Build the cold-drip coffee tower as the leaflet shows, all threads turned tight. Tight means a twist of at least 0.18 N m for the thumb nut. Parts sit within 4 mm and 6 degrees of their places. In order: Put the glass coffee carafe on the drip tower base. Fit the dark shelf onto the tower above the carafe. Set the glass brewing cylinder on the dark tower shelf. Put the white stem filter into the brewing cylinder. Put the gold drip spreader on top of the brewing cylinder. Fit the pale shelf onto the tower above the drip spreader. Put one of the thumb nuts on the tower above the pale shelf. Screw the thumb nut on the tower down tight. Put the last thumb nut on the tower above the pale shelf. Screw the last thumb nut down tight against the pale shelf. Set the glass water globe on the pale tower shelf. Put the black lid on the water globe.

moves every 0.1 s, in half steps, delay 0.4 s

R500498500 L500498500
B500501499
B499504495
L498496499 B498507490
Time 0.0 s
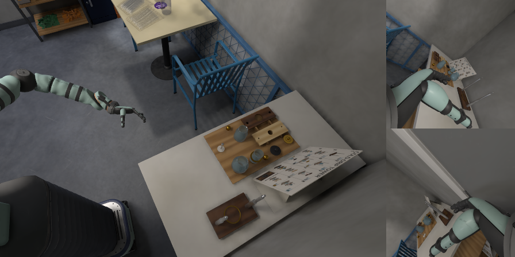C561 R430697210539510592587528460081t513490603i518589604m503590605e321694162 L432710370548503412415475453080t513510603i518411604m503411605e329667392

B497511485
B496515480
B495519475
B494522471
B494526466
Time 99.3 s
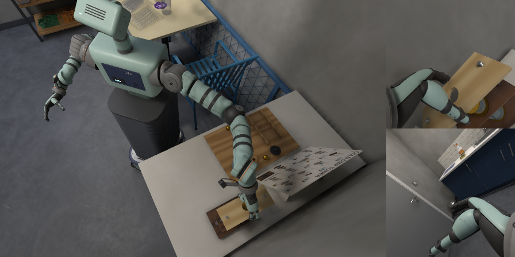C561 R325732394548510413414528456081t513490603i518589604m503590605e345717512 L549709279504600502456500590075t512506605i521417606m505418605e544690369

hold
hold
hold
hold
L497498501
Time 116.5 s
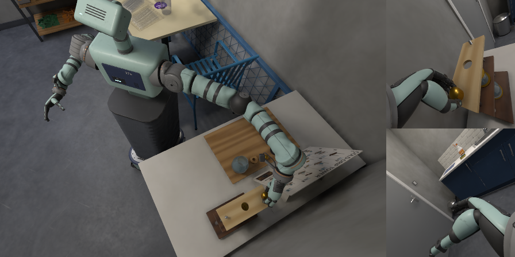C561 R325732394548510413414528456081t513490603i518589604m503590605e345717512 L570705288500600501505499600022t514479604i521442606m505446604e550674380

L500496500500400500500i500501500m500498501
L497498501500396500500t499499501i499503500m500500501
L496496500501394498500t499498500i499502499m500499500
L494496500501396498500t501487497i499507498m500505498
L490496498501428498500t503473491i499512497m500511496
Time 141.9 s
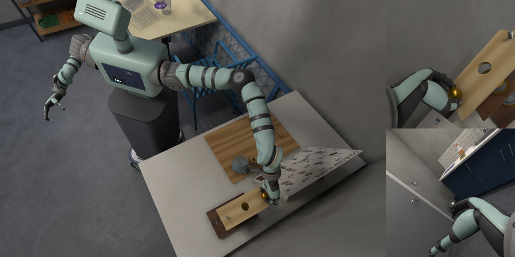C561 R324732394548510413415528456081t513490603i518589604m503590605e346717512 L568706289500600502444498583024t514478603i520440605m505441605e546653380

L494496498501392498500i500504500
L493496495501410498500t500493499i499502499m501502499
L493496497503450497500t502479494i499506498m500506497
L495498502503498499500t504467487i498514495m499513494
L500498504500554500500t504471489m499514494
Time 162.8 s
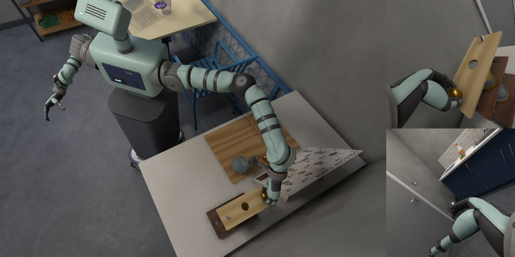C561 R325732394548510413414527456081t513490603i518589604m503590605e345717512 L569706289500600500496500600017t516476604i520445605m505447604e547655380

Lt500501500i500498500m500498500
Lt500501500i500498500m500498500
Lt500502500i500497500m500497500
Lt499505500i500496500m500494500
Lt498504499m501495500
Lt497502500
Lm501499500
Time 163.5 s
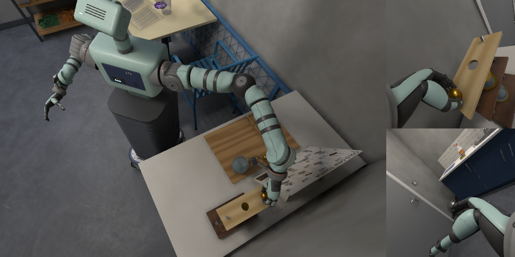C561 R325732394548510413414527456081t513490603i518589604m503590605e346717512 L569706288500600500496500600023t516479605i521443605m504444605e547655380

L499496502500502500500
L499496502500504500500
L497496501501488498500
L497496501501450498500
L497496501502422501500
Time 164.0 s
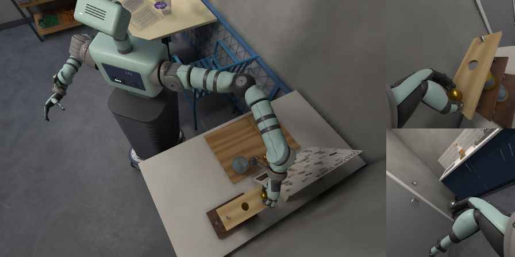C561 R325732394548510413414528456081t513490603i518589604m503590605e346717512 L569706288500600500497500600030t513482605i521439605m505439605e547656380

L495496502502414501500
L497496501498430499500t500494500i499505500m500504501
L503494499
Lt500494500i500505500m500505500
L500496500500496500500t500497500i500505500m500506500
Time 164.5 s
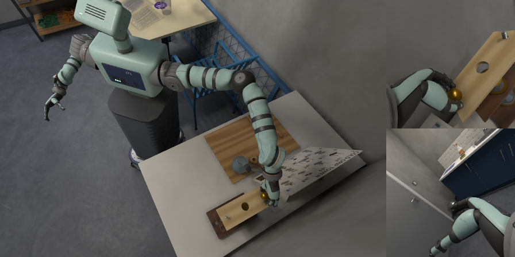C561 R324732394548510413414528456081t513490603i518589604m503590605e346717512 L568706289500600502450498587030t513482605i521439605m505439605e545652381

Lt500494498i500503499m500503498
L499498502500502500500t502479493i499509497m499509496
Lt503467485i498515494m499514493
L499496502500500500500t504465483i497516494m499515493
L497496501500514500500t504465482i497517493
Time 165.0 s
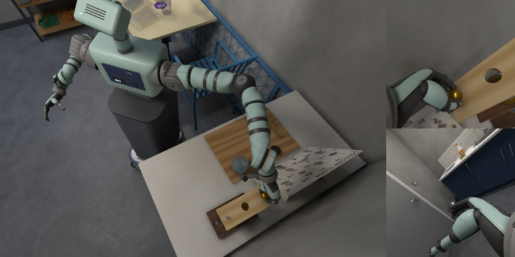C561 R325732394548510413414528456081t513490603i518589604m503590605e346717512 L569706288500600500437500578021t513478605i520445606m505445606e547656380

L497498501500548500500t505465482m500516492
L500496500500574500500t504466483m500516493
L500496500500582500500t503469485i497517494m500515493
L496494498498568499500t500470486i497516494m500514494
L496494498498536499500t498472488i498516495m501511495
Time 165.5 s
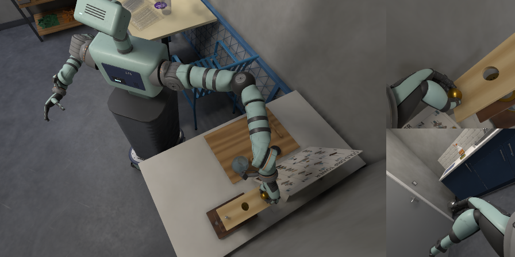C561 R325732394548510413415527456081t513490603i518589604m503590605e346717512 L568706289500600501452499588017t514475604i520445605m504446604e545650381

Lt495474489i499515495m501509496
Lt493475489i498514495m500508496
Lt492476491i498514496m500507497
L496496500500500500500t491477491i498513496
hold
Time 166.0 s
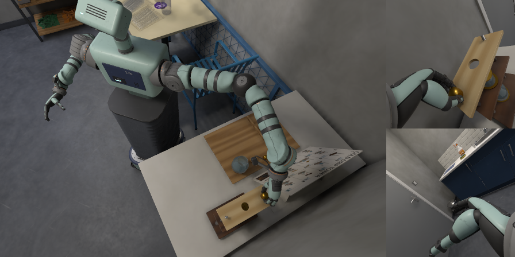C561 R325732394548510413414527456081t513490603i518589604m503590605e345717512 L569706289500600500496500600016t520475604i521445605m505448604e547655380

Lt491477491
hold
L498498499500500500500
hold
Lt491476491
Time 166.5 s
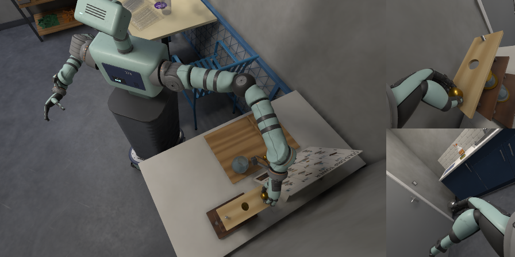C561 R325732394548510413414527456081t513490603i518589604m503590605e345717512 L569706289500600499496501600017t518476604i520445605m504448605e546655380

hold
Lt496483494i499509497m500505497
Lt498494498i500503499m500502499
Lt501500500i500499500m500499500
Lt500501500i500498500m500498500
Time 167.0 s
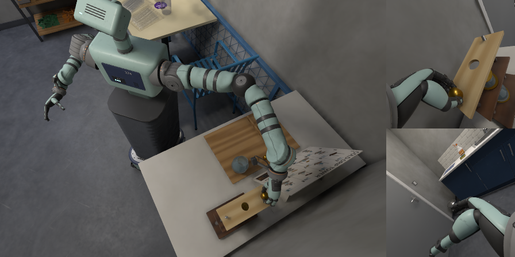C561 R325732394548510413414527456081t513490603i518589604m503590605e346717512 L569706289500600499495501600017t517476604i520445605m504448605e546655380

Lt500501500i500498500m500497500
Lt499502500i500497500m500497500
Lt498505500i500496500m500495501
Lt496504500m501495501
Lt496503500
Lt497500500
hold
L495494502501504498500t499499500m500499500
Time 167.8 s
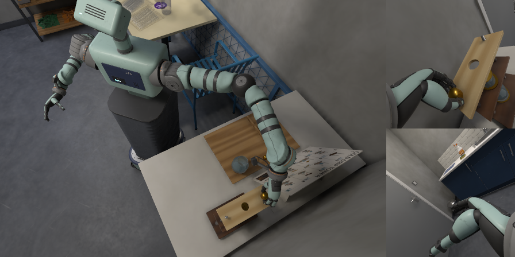C561 R325732394548510413414528456081t513490603i518589604m503590605e346717512 L569706288500600499496501600027t517481605i521441605m504443605e547656380

L495494502503502499500
L497494501502468501500t499500500
L497496501500432500500
L495498502500416500500
L493496501500420500500
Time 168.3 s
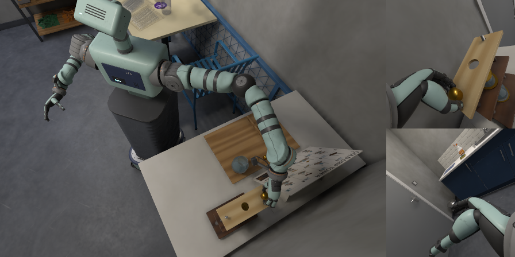C561 R325732394548510413414527456081t513490603i518589604m503590605e346717512 L569706289501600500497500600030t514482605i521439605m505440605e547656380

L500494500498448499500
hold
hold
hold
L497494501500502500500t500497500i500503500m500503500
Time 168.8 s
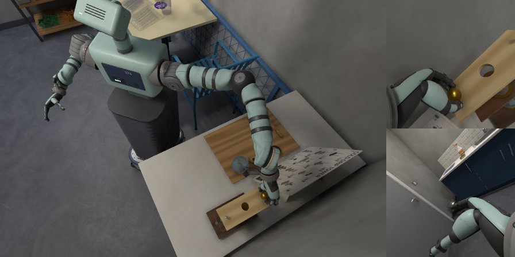C561 R324732394548510413415528456081t513490603i518589604m503590605e346717512 L568706289500600501440499580030t513482605i520439605m505439605e546654380

L497494501500504500500t500495500i499505500m500505500
Lt500495500
L499496502501498498500t500495500i500505500m500505500
Lt499500500i500505500m500505500
L498498499500502500500t501486496i499506498m500506497
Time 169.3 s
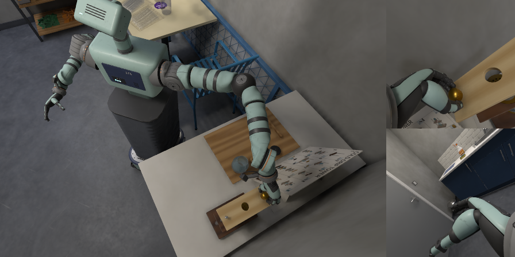C561 R325732394548510413414528456081t513490603i518589604m503590605e346717512 L569706288500600500438500579028t513481605i520440605m505441605e546654380

Lt502472489i498512495m500512494
L497498501500504500500t504464483i498516494m500515492
L497498501500532500500e488470502
L497496501499566502500t504464482i497517493m499516492
L498496499499582502500t502466483
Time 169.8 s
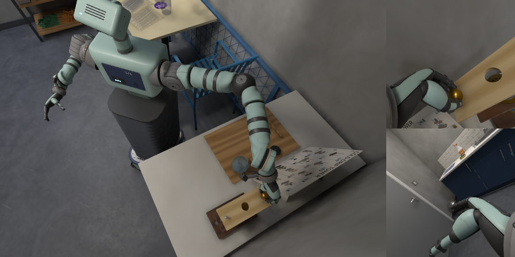C561 R325732394548510413414528456081t513490603i518589604m503590605e346717512 L569706288500600501439500579019t513478605i520446605m505446605e546655380

L494496498498580499500t500468485i497519493m499516493
L494496498498550499500t498470486i499519493m500513494
L492494499500518500500t494471487i499518494m500510495
Lt491473488i498516495m500508496
Lt490475489i497515495
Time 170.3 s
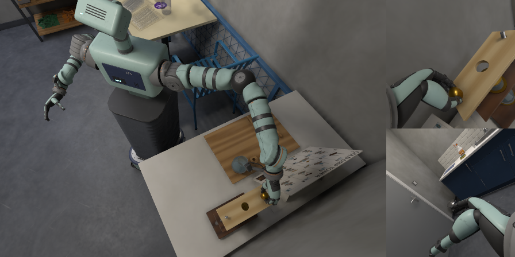C561 R325732394548510413414527456081t513490603i518589604m503590605e345717512 L569706289500600500483500598016t519475604i519444605m504448604e546654381

L496496500500500500500t490476491i497514496m501507497
Lt490476490i497514495
hold
Lt491476490
L498498499500500500500
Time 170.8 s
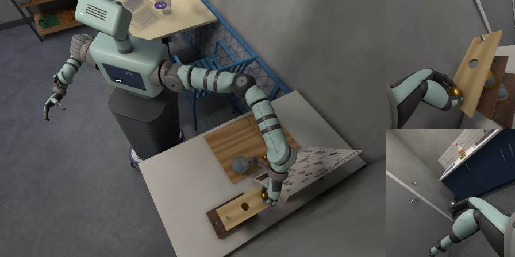C561 R325732394548510413414527456081t513490603i518589604m503590605e345717512 L569706289500600500497500600016t520475604i521445605m504449604e546656380

hold
Lt490476490
hold
Lt492477491i499514496
Lt495489496i499507498m501503498
Lt501500500i499500500m500499500
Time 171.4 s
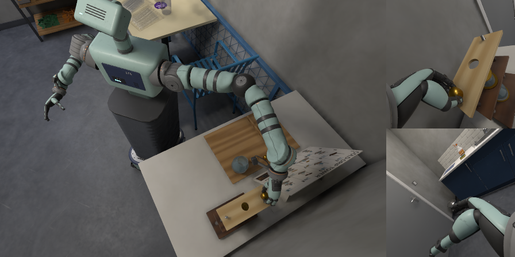C561 R324732394548510413414527456081t513490603i518589604m503590605e346717512 L569706289500600499496501600016t518475604i520444605m504449604e546656380

Lt501501500i499499500
Lt500501500i500498500m500498500
Lt499501500i500498500m500498500
Lt499502500i500496500m500496500
Lt497505500i500496500m500493501
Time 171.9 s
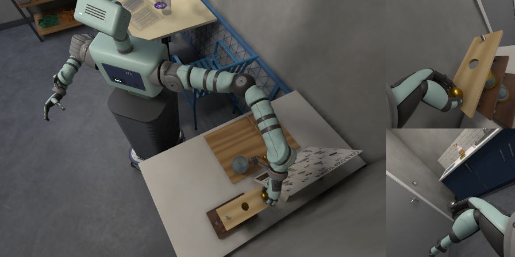C561 R325732394548510413414527456081t513490603i518589604m503590605e346717512 L569706289500600500496500600020t518478604i520443606m504448604e546656380

Lt495505500i500498500m501494501
Lt496503500
Lt497500500
L497494501500502500500m501499500
L495494502500506500500
L493496501500482500500
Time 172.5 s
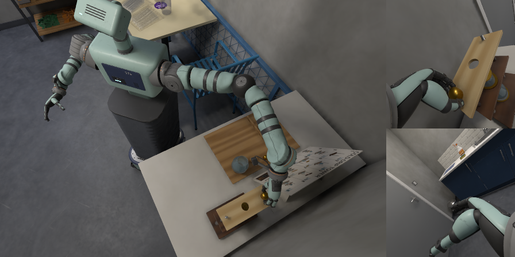C561 R325732394548510413414527456081t513490603i518589604m503590605e346717512 L569706288500600500497500600030t515483605i520439606m504441605e547656380

L496496500503442499500
L497496503503420499500
L495496502500414500500
L498494499498434499500
L503494499496470498500
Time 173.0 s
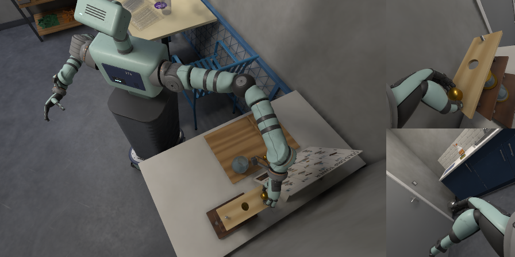C561 R325732394548510413414527456081t513490603i518589604m503590605e346717512 L569706289500600501485499599030t513482605i520439606m505439605e546653381

hold
hold
Lt500499500i500501500m500501500
L497496501500502500500t500495500i500506500m500505500
L499496502500504500500
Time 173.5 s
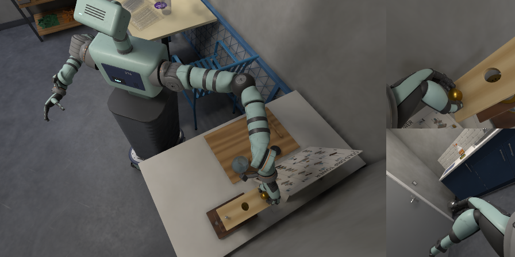C561 R325732394548510413414528456081t513490603i518589604m503590605e346717512 L569706288500600500437500578030t513482605i520439606m505439605e546654380

L499496502500502500500t500495500i500506500m500505500
L499496502500498500500t499500500i500505500m500505500
Lt501488497i499507498m500505498
L500498500500502500500t502476491i498512495m499510495
L499498502500502500500t503468486i498516493m499513493
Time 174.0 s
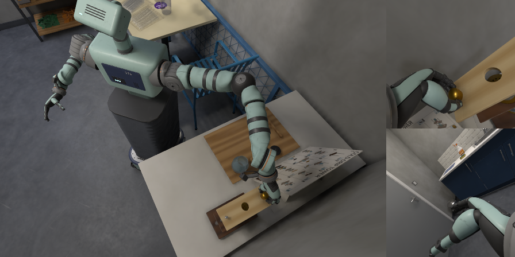C561 R324732394548510413414528456081t513490603i518589604m503590605e346717512 L569706289500600500438500579023t513479605i520444606m505443605e546653380

L499496502500504500500t503468485
L497496501502532501500t504466483i497518493m500514493
L497496501500566500500t503466483
L498496499498582499500t501468484
L496494498498578499500t500473488i498518493m500511495
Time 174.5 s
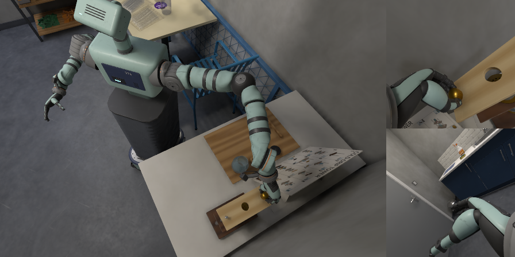C561 R324732394548510413414528456081t513490603i518589604m503590605e346717512 L569706289500600500439500579017t514476604i520446605m505447604e546653380

L493494497500550500500t497478491i499517494m500507497
Lt495476490i500518494
Lt493474489i500519494
Lt493475490i499518494
L496496500500500500500t492476490m500504498
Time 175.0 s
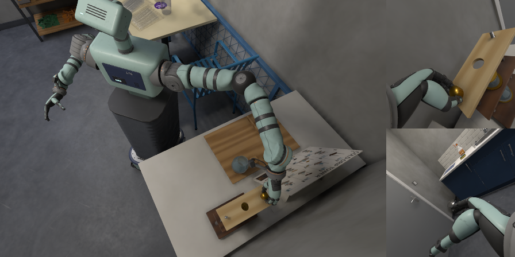C561 R325732394548510413414527456081t513490603i518589604m503590605e345717512 L570706289500600500493500600015t519475604i518443605m505450603e546655380

hold
hold
Lt491476490
L497496501500500500500
hold
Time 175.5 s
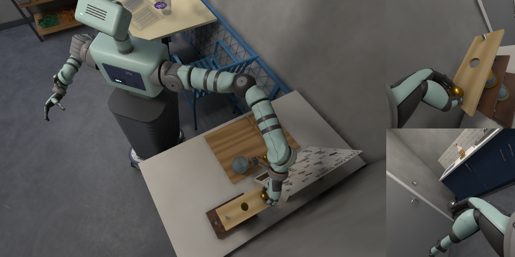C561 R325732394548510413414527456081t513490603i518589604m503590605e345717512 L570706289500600500495500600016t519475604i519443606m504450604e546656380

Lt498476490i499521493m501507497
L495496502t505483494i498522492
Lt511486495i498516495m500507497
Lm499509497
Li499509497m499510496
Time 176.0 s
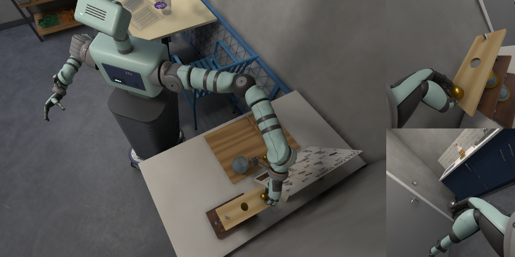C561 R325732394548510413414527456081t513490603i518589604m503590605e345717512 L570706288500600499495500600003t504465600i519445605m504453602e546656380

Lt508490495i499509497
Lt507491495
Lt505499499i499503499m499505498
Lt504514504i501492501m500494501
L498498506t503525506i501486502m500487502
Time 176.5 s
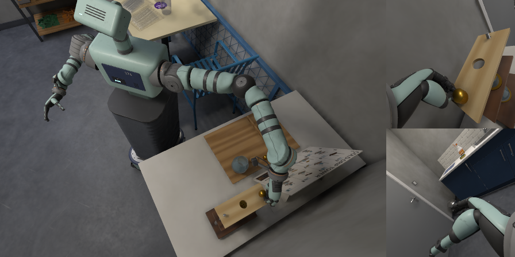C561 R325732394548510413414528456081t513490603i518589604m503590605e345717512 L570706288500600500495500600000t509457598i519456603m505452604e547656380

Lt504528506i501484502m500487502
Lt504530505m500491501
Lt504526503
Lt504522502
Lt504509501
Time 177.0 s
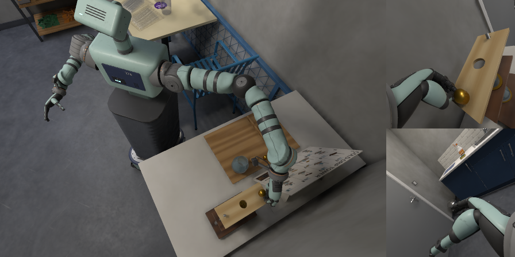C561 R325732394548510413414528456081t513490603i518589604m503590605e345717512 L570706288500600499495501600005t511463600i520448605m505444605e547656380

Lt500494501m500501500
Lt498489500m500501499
hold
hold
hold
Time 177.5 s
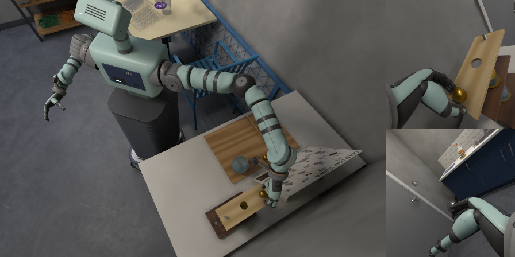C561 R325732394548510413414527456081t513490603i518589604m503590605e346717512 L569706289500600500495500600042t515494604i520440606m505438606e547656380

Lt500498500
L494494500500504500500
L492494499501502498500
L494496500501470498500
L496496500500432500500t501498500
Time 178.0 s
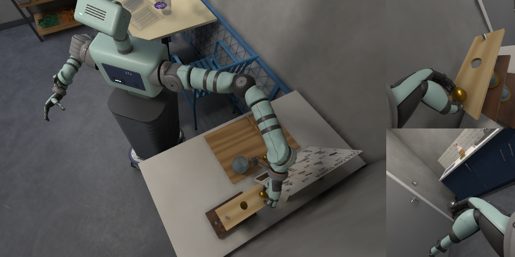C561 R325732394548510413414527456081t513490603i518589604m503590605e346717512 L570706289500600500495500600031t513483605i520440606m505439605e547656380

L493496501502416501500t502497500
L494494500500420500500
L499494497498448499500t503496499
Lt503495499
L501498498499496497500
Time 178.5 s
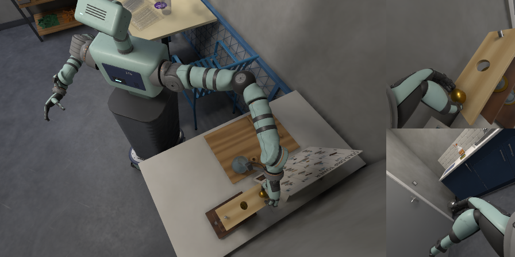C561 R325732394548510413414527456081t513490603i518589604m503590605e346717512 L568706289500600501457499590032t511484605i520440606m505439605e545652381

Lt504493499
L496496498500500500500t504492499
Lt504491499
Lt503496500i500503500m500502500
L493496501500502500500t502498500i500506500m500504500
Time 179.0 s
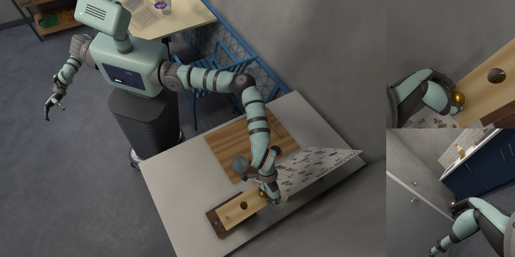C561 R325732394548510413414527456081t513490603i518589604m503590605e346717512 L569706289501600500438500578034t511486605i520440606m505439605e546655380

L489496506500504500500t502499500m500504500
L491496505500500500500i500506500m500505500
Lm500505500
L499498502500500500500
L501498503500502500500t500494499i500503499m500501499
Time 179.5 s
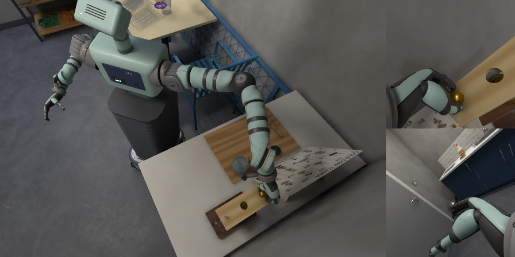C561 R325732394548510413414527456081t513490603i518589604m503590605e346717512 L568706289500600500439500579028t512484605i520444606m505442605e545652381

L499496502500500500500t501482496i499508497m500506497
L497496501500502500500t503469490i498514494m500511494
L497496503502534501500t503469488i498515494m499513494
L497496501500568500500t503469487i497516493m499513494
L499494502498582499500t502468486i496518492m499515493
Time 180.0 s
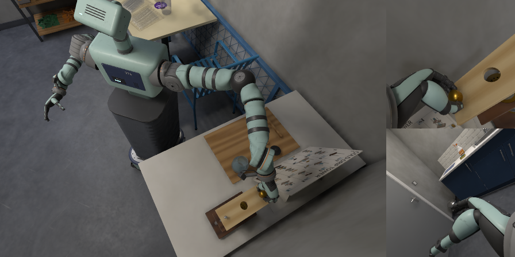C561 R325732394548510413414527456081t513490603i518589604m503590605e346717512 L567706289500600500439500579021t513481604i520448605m505447604e545651381

L502494501498578499500t500467485i496519492m500516493
L500494500498550499500t496470487m501515493
Lt493471488m502512495
L499494502500504500500t490474489i502519492m503510495
Lt487477491i503516494m502509495
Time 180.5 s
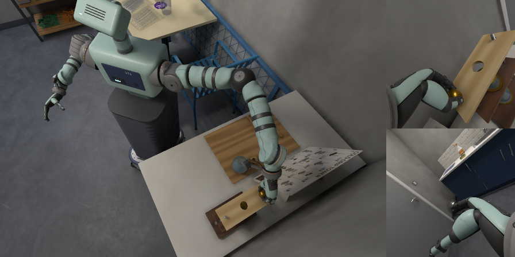C561 R324732394548510413415528456081t513490603i518589604m503590605e346717512 L567706289500600500490500599015t521476603i515448605m502450604e546652381

L497496501t485480492i502514495m501507496
Lt492486496i499509497m501505497
Lt496495499i498503499m500502499
Lt502499500i498499500m499500500
Lt502500500i499499500m499499500
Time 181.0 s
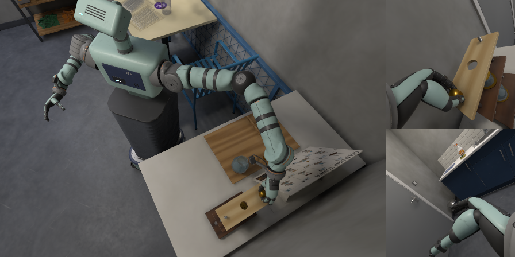C561 R325732394548510413414527456081t513490603i518589604m503590605e346717512 L567706289501600500497500600015t522477604i521449605m504450604e546653381

Lt501500499i499498500m500498500
Lt500501499i499498500m500497500
Lt498504500i499493500m500493501
Lt494505501i500494500m501492501
Lt492503501i501495500
Lt493501500m502497500
Lt495499500i501499500
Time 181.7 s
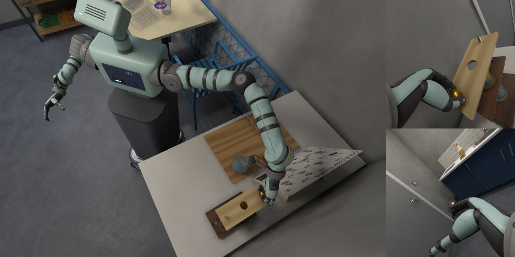C561 R325732394548510413414527456081t513490603i518589604m503590605e346717512 L567706289500600500498500600021t523480604i518445606m503447604e546653381

L499496502500502500500i501500500
L499496502500498500500
L499496502500466500500
L499496502502430501500
L497498503502414501500
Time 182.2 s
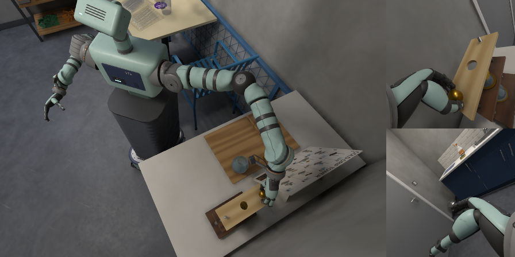C561 R325732394548510413414527456081t513490603i518589604m503590605e346717512 L567706289500600500498500600030t514483604i519439606m505440605e546653381

L496496500500418500500
L498494499499448497500
hold
L502498501498496499500
hold
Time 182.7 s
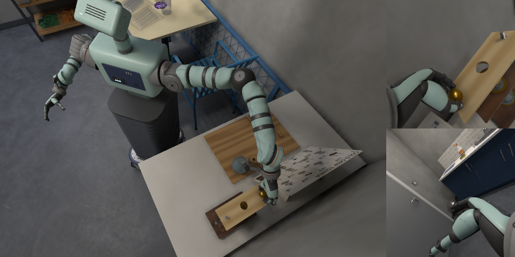C561 R324732394548510413414528456081t513490603i518589604m503590605e346717512 L567706290500600501450499587030t513482604i520439606m505440605e545650381

hold
L496496505500504500500t499497500i500504500m500502500
L496496505t499495500i500506500m500505500
Li500506500e494488500
L499496502500498500500t500496500i500506499m500505500
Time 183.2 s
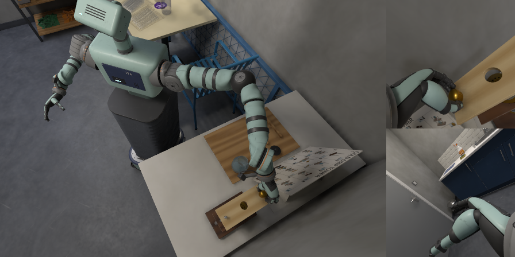C561 R325732394548510413414527456081t513490603i518589604m503590605e346717512 L568706290501600500437500578030t513482604i520439606m505440605e545651381

L499496502500500500500t500501500i500502499m500505500
Lt501487497i499508498m500505498
Lt503473489i498514495m499511494
L497496501500504500500t503470488i498515495m499511494
L497496501500534500500t503474490i498513496m500509496
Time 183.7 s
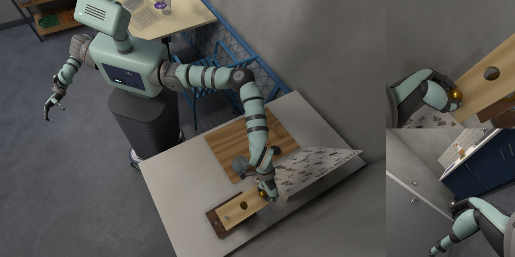C561 R324732394548510413414528456081t513490603i518589604m503590605e346717512 L567706290501600500438500578021t513479605i520445606m505445605e544649381

L499496502499566502500t502474490i498514495m500511496
L500496500499580502500t501474489i497516494
L496496498500580500500t499474489i497518493
L492494499499552497500t498477491i498517494m501507496
Lt495476491i499518494m501506497
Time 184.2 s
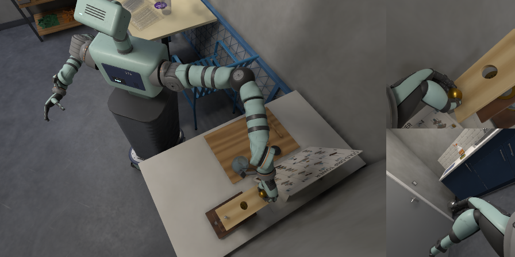C561 R325732394548510413415527456081t513490603i518589604m503590605e345717512 L567706290500600501453500588018t515476604i520445606m504447604e544647382

Lt494474489i499519493
Lt493474490i497518494m500507497
L496496500500500500500t493476490i497517494
hold
hold
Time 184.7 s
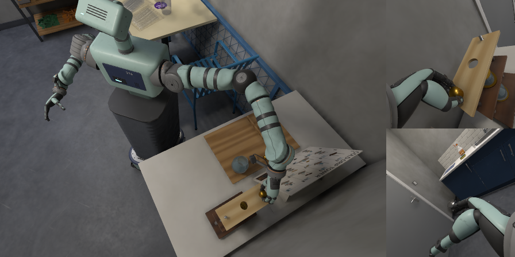C561 R325732394548510413414527456081t513490603i518589604m503590605e345717512 L568706290500600499496501600016t518476604i521445606m504449604e546651382

hold
L498498499500500500500t493475490
hold
hold
Lt492475490m501507497
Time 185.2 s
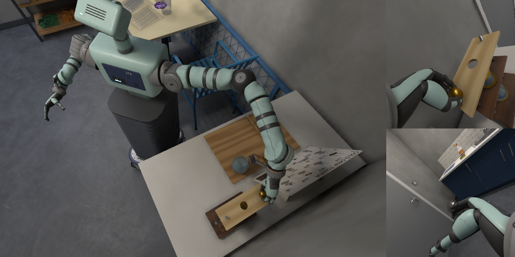C561 R325732394548510413414527456081t513490603i518589604m503590605e345717512 L568706290500600499496501600016t517476604i520445606m504449604e546651382

Lt494476491i498516495
Lt495488497i499508498m501503499
Lt501500500i499500500m499500500
Lt500501500i499499500m500499500
L497496501t500501500i500498500m500498500
Lt499501500i500498500m500497500
Lt499503500i500497500m500496500
Lt497505499i500496499m500493500
